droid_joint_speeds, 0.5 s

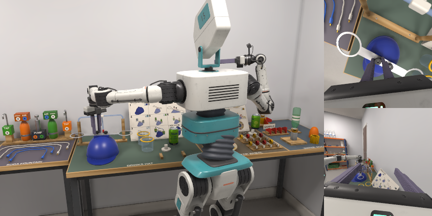R joints 27 46 42 133 -67 83 4, 349 -235 551, 58 81 -7, 81 -58 -8, 128. L joints 78 61 -79 63 -95 87 22, 514 513 146, 0 0 -100, 35 -94 0, 25. Torso joints 385. Base. Camera -1049 713 693, 90 -37 -26, -38 -92 -1

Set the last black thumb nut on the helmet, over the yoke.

[0.02, 0.02, -0.01, -0.01, 0.00, -0.01, 0.01, 0.00, 0.09, 0.00, -0.12, -0.01, 0.05, -0.01, -2.21, 1.00, -0.006, 0.000, 0.000, 0.000]
